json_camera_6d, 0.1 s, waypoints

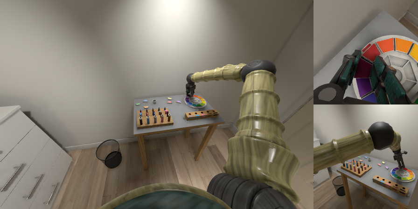R 355 -114 1115, 21 51 83, 62 59 -52, 34. Camera 666, 0 -78 -62
{"arm": {"position": [0.355, -0.114, 1.115], "rotation": [0.757, -0.625, 0.191, 0.619, 0.592, -0.516], "gripper": 0.034}}

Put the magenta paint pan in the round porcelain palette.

{"arm": {"position": [0.357, -0.103, 1.124], "rotation": [0.765, -0.616, 0.186, 0.608, 0.598, -0.522], "gripper": 0.026}}
